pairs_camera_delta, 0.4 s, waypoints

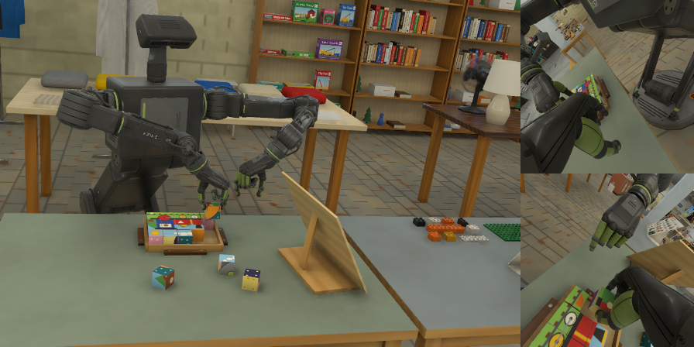R -140 95 1654, -12 92 36, 95 0 31, 22, tips 15 20 125, 15 72 125, 7 43 71, -10 41 62, -21 39 56. L -37 61 1768, -12 94 33, 97 3 25, 34, tips 15 -13 125, 15 -80 125, 6 -43 74, -9 -41 65, -22 -39 60. Base. Camera 742, 11 -94 -33

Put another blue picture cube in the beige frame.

R: position x=+6 y=+3 z=+0 rotation rx=-0.4 ry=+3.7 rz=+1.4 grip=-15 thumb thumb_x=-1 thumb_y=+4 thumb_z=-1 index index_x=+0 index_y=-3 index_z=+0 middle middle_x=+0 middle_y=+1 middle_z=-1 ring ring_x=+0 ring_y=+0 ring_z=+0 little little_x=+0 little_y=+0 little_z=+0 | L: position x=+0 y=+0 z=+0 grip=+1 thumb thumb_x=+0 thumb_y=+0 thumb_z=+0 index index_x=+0 index_y=+0 index_z=+0 middle middle_x=+0 middle_y=+0 middle_z=+0 little little_x=+0 little_y=+0 little_z=+0 | base forward=+0 left=+0 turn_left=+0.0
